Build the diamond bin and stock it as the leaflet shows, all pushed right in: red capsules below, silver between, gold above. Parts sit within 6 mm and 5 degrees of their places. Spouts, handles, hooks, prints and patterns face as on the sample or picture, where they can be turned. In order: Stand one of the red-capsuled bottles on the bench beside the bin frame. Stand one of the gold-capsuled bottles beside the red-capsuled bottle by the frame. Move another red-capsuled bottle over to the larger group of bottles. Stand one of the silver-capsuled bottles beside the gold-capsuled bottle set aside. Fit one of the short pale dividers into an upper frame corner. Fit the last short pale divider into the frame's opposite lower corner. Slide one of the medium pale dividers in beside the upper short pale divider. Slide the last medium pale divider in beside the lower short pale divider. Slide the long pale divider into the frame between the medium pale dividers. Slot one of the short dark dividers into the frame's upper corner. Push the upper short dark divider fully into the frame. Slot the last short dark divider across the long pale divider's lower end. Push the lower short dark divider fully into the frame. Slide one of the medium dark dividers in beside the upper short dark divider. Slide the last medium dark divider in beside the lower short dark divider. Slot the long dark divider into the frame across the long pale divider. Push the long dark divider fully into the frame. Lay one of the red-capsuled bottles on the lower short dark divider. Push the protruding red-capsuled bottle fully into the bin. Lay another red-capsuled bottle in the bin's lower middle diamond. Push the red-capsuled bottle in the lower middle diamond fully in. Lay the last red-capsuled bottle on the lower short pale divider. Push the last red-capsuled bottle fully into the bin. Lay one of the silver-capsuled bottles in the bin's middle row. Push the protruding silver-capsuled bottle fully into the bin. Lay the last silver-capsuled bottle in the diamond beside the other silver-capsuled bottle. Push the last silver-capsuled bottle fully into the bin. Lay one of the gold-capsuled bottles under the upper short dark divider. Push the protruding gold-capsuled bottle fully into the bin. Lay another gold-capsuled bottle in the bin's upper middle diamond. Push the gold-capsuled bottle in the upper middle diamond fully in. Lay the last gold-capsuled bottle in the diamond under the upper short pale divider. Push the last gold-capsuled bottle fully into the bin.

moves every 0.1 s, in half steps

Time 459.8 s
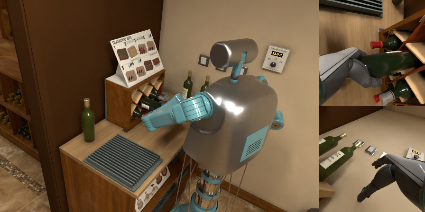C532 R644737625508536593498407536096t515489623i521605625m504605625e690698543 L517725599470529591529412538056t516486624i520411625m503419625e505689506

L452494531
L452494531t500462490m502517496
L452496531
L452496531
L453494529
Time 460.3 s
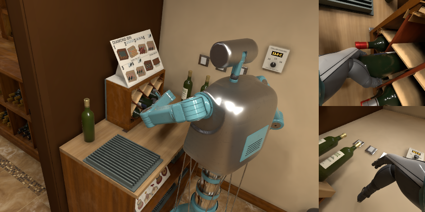C532 R644737625508536593498407536096t515489623i521605625m504605625e690698543 L503725608470529591529412538056t516486624i520411625m503419625e503685509

L457494528
L462494524
L477494514
hold
hold
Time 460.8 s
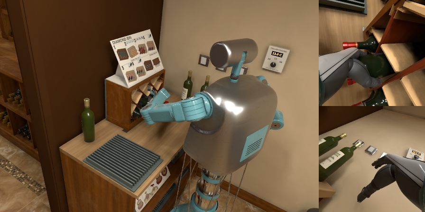C532 R644737625508536593498407536096t515489623i521605625m504605625e690698543 L496725612470529591529412538056t516486624i520411625m503419625e503682511

hold
Lt499463490
hold
L501500499500500500500t499480497i500518499m501509498
Lt501500500i500500501m500501500
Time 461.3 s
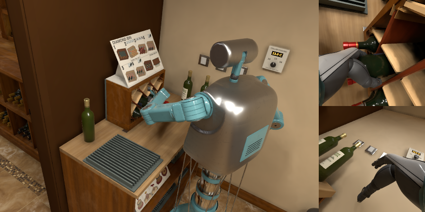C532 R644737625508535593498407536096t515489623i521605625m504605625e690698543 L496725612470530591528412538057t515487624i521410625m503419625e503682511

L501498499t501501500i500499500m500499500
Lt501502500i500499500m500499500
Lt500502500i499500500m501499500
L501500499499500501500t500503500i499500500m501499500
Lt500511500i500494501m501493500
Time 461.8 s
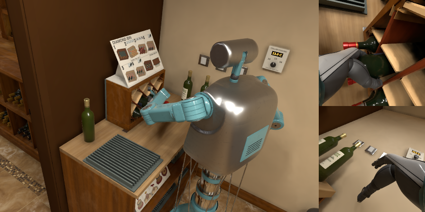C532 R644737624508535593498407536096t515489623i521605625m504605625e690698543 L496725612470529591529412538065t515490624i520406625m503415625e503682511

Lt500514500i501488499m501486499
Lt500517500i501488498m501480499
Lt500514499i501492497m501485500
Lm500493500
Li500499499
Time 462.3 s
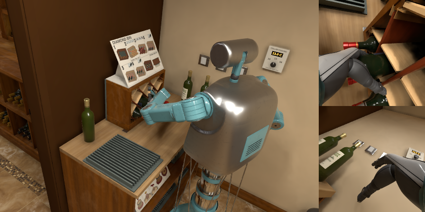C532 R644737624508535593498407536096t515489623i521605625m504605625e690698543 L496725612470529591529412538096t515510623i522391622m504395625e503682511

Li500502501
Li500503502
hold
hold
Li499502501
Li499502501
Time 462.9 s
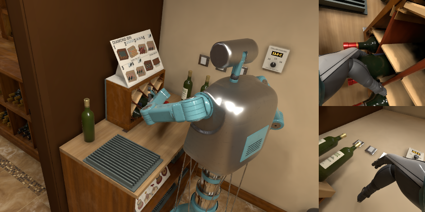C532 R644737624508535593498407536096t515489623i521605625m504605625e690698543 L496725612470529591529412538096t515511623i522393624m504395625e503682511

Li499503501
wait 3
L500498500
L499498499
L497496497
L496496496
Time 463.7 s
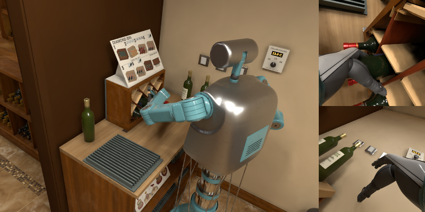C532 R644737624508535593498407536096t515489623i521605625m504605625e690698543 L496725611470529591529412538096t515511623i521395624m504395625e502682511

L496496493
L496498493
L497500494
Li500499500
L506498489
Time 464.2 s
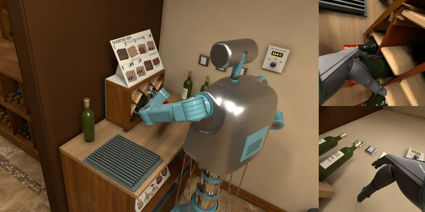C532 R644737624508535593498407536096t515489623i521605625m504605625e690698543 L495724610470529591529412538096t515511623i521395624m504395625e501682510

L519494471
L532490452i500501500
L545486440503500500500
L556484434509496497500
L564482437517490495500e505536462
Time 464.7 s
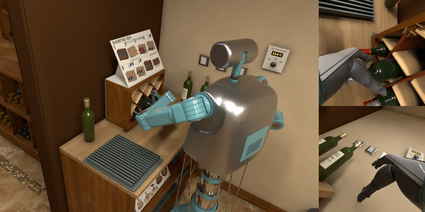C532 R644737624507535593498407536096t515489623i521605625m504605625e690698543 L505721597470527591528411536096t515511623i521399626m504395625e497686501

L569480441524486493500
L570480449530484490500
L567480454533484491500
L564482460531484492500
L556484468530484490500
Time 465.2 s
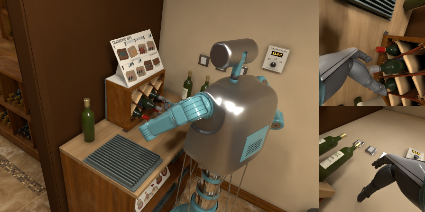C532 R644737624508535593498407536096t515489623i521605625m504605625e690698543 L523715583458506591517403514096t515511623i521400626m504395625e503696494

L544486479528484492500
L534488492528486492500
L525492500527486493500
L521494505524488493500
L517494503520490495500
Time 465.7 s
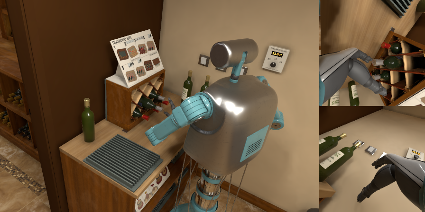C532 R644737624508535593498407536096t515489623i521605625m504605625e690698543 L531711581446487583509401491096t515511623i521400626m504395625e512702493

L510496502513494496500
hold
L500500500
hold
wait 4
L499502501
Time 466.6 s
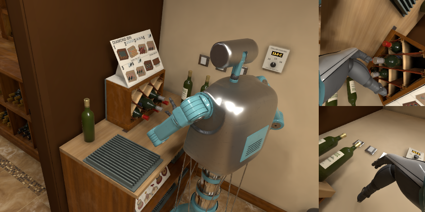C532 R644737624508535593498407536096t515489623i521605625m504605625e690698543 L532710581444483581508401485096t515511623i521400626m504395625e514703494

hold
hold
hold
L489500508
L476500518
L463500525
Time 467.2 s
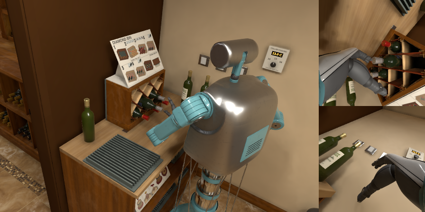C532 R644737624508535593498407536096t515489623i521605625m504605625e690698543 L530711583444483581508401485096t515511623i521400626m504395625e512702494

L456498529
L453500529
L447500535i502495499
L449500533
L456498529i503494498
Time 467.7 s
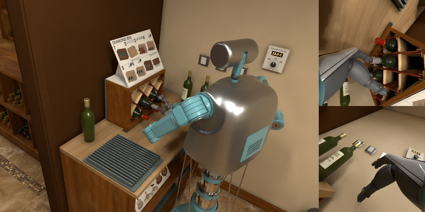C532 R644737624508535593498407536096t515489623i521605625m504605625e690698543 L519711590444484581507401486096t515511623i519397625m504395625e507699495

L463500522
L472500517i503497499
hold
Li504499500
L501500496
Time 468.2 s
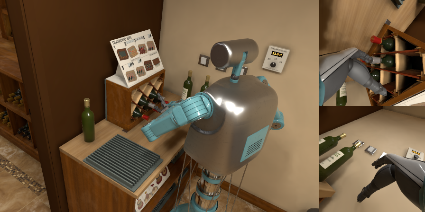C532 R644737624508535593498407536096t515489623i521605625m504605625e690698543 L514711593444485581507401486096t515511623i520394624m504395625e506697496

L514500489
L526500483i502501500
L527500482i499502501
L517500489i498502500
hold
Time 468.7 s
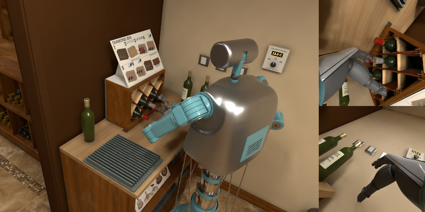C532 R644737624508535593498407536096t515489623i521605625m504605625e690698543 L519710590444483581508401485096t515511623i523395624m504395625e507699495

hold
Li499500500
hold
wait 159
R497500503499500499500t500502501
R483494511493500496500t500504501i500499500 L504500496
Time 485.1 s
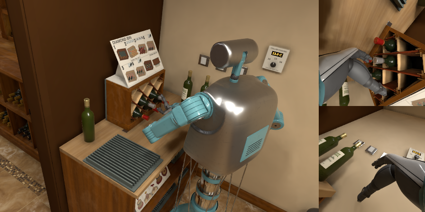C532 R643737625508536593497407537096t515490624i521605625m504605625e690698543 L519710590444483581508401485096t515511623i521396624m504395625e508699495

R464488524486502491500t500508502i500496501m500498500 L510500493
R444484538479500484500t500501500i500499500m500500499 L511500492
R427480546473498481500t500498500i500499501m500497500 L511500492
R419478551469494480500 L507498487
R413480551469490480500e466516545 L500496483501500499500
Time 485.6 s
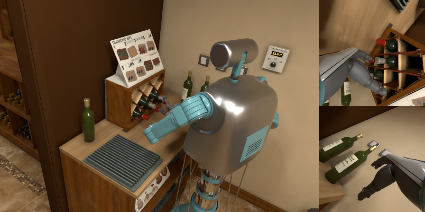C532 R626733636513555583483419556096t515492624i521602625m504603625e686701549 L522710587444483581508401485096t515511623i521396624m504395625e508700494

R410480551469488480500e461514555 L489494483503500497500
R407482551471484481500e455512563 L482492484501500496500
R409484550472482480500i500501500e451506567 L475490483501500496500
R412482550473480481500e445500573 L472490483503500497500
R410480551473482478500e437494578 L473490481506500497500
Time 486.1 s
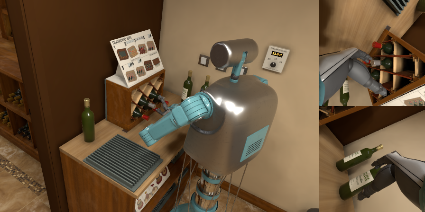C532 R601729649514572568460441570096t515492624i521603625m504602625e673703566 L516708582443483581505402483096t515511623i521396624m504395625e503699488

R413476554475486474500e425490581 L472492480506498497500
R417472556478490471500e414484578 L472494480504496496500
R423470556481492469500 L475496480504496496500
R429468556483494466500 L479496479
R433466554486496466500 L479496479503498497500
